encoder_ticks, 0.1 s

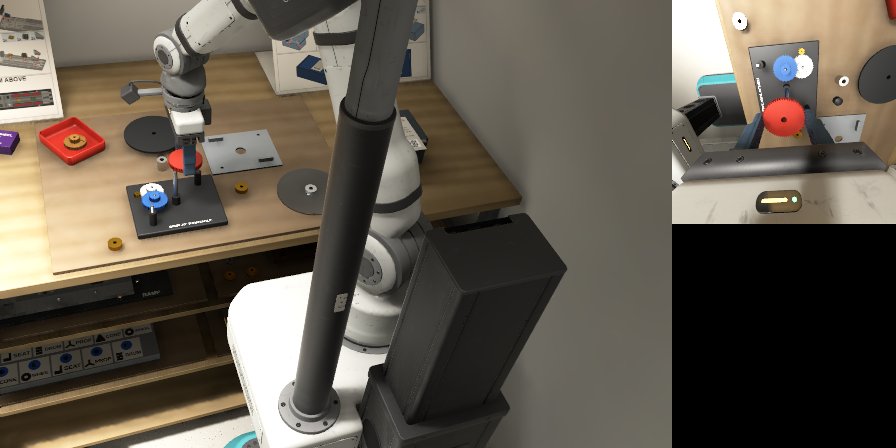R joints -30 19 119 0 42 -60, 438 223 143, 0 0 -100, 100 1 0, 57. Torso joints 480. Base. Camera -541 403 981, 63 -33 -70, -34 -93 13
1702,2262,3406,2048,2526,1362,57,480,0,0,2048

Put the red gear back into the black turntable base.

1687,2290,3385,2052,2516,1374,47,480,0,0,2048
